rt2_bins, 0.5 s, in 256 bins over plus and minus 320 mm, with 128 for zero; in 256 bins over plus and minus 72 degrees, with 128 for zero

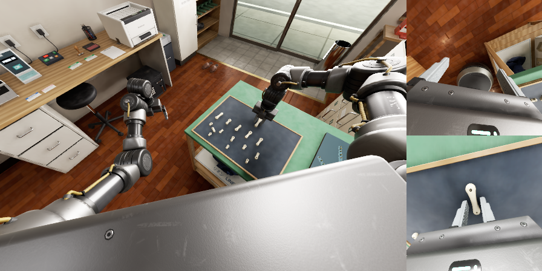R 511 -418 27, 0 0 -100, -76 -64 0, 28. L 614 154 70, 0 0 -100, 0 -100 0, 110. Base. Camera 116 -14 662, 50 -10 -86, -20 -98 0

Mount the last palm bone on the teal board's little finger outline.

0 128 128 126 128 128 129 191 128 128 128 128 128 128 0 128 128 128
